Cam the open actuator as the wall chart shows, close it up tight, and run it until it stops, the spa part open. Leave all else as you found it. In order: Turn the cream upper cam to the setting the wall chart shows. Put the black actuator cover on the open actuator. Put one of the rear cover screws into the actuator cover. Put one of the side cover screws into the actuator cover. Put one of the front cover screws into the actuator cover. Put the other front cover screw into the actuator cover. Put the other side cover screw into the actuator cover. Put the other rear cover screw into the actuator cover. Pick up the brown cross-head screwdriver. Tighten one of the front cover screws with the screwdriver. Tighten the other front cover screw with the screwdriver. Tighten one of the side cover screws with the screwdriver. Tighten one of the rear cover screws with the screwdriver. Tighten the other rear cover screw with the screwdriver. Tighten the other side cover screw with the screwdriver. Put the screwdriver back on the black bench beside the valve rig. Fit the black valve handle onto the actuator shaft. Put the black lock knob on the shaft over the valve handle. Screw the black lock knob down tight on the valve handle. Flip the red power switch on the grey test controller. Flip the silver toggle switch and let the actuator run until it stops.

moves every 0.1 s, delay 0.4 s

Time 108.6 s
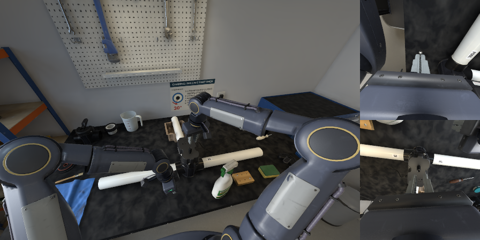C537 R511613353493599513412500453017e570543290 L491654317528596496463515592002e415555289

R480513477501480501500 L494499502482469489500
R480514478501480502500 L494499502481470490500
R480514477501479502500 L494499502479470490500
R480513477501480501500 L494499502478471490500
R480514477500480501500 L493499503476473490500
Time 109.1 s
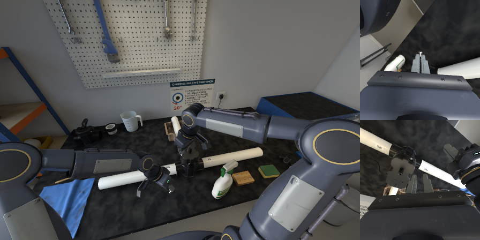C537 R501619342486598511435499424017e570544291 L488654319549587494424546547002e406558286

R480514477500480501500 L493499503476474490500
R481515478501480502500 L493499503474474490500e482516500
R483515481501481502500 L494499502473476491500e483516500
R488515486500487501500 L494498503472477491500
R492514492500494500500 L493498503471478491500
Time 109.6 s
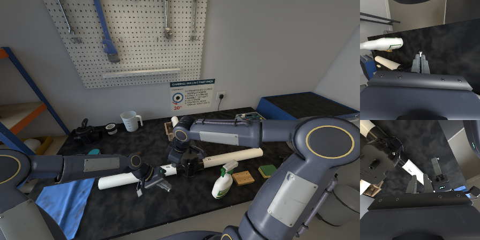C537 R490626331481598506467499406017e569546297 L485654321567574492426565482002e397563285

R495513496 L493498502471480491500
R496514498 L494498502470481490500
R497514499 L493498503468482491500
R497514499 L493499503469484491500
R498511499 L494499502474487493500
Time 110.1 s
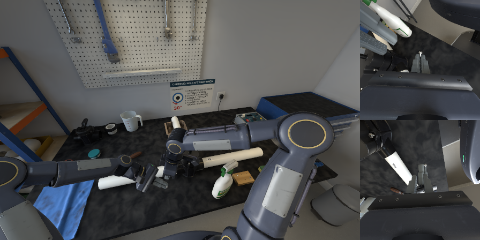C537 R483634324478598502489500401017e567549303 L481653322580559491453552429002e391569285

R499508499 L496499501480491495500
R500504499 L498498500490496497500
L500499500497499499500
hold
hold
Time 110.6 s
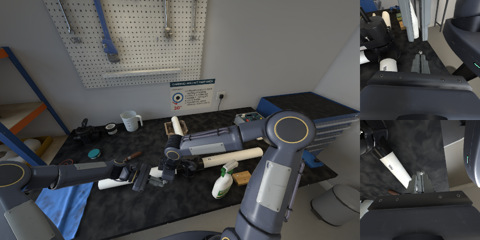C537 R481641324478598502489500401017e564551307 L478653324591540490485509402002e387575286

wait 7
R501500500 L502500498
R502500500
hold
hold
hold
